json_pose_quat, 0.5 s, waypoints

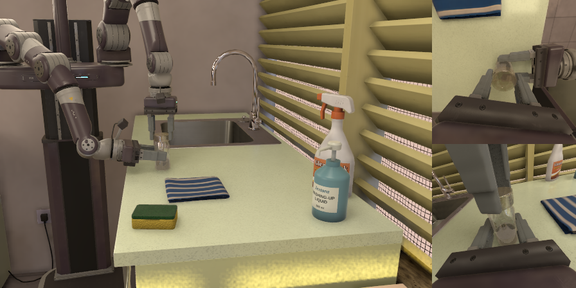R 429 306 962, 0 99 -17, 100 0 -1, 47. L 430 308 1021, -1 0 -100, -32 -95 1, 48. Camera 1645 145 1315, -93 26 -26, 27 96 0
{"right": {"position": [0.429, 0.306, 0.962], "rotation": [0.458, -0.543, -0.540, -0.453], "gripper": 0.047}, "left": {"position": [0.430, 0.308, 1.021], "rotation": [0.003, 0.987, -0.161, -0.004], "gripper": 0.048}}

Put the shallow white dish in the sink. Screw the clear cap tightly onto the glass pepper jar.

{"right": {"position": [0.429, 0.306, 0.961], "rotation": [0.457, -0.542, -0.541, -0.452], "gripper": 0.039}, "left": {"position": [0.430, 0.309, 1.019], "rotation": [0.004, 0.761, -0.648, -0.002], "gripper": 0.040}}
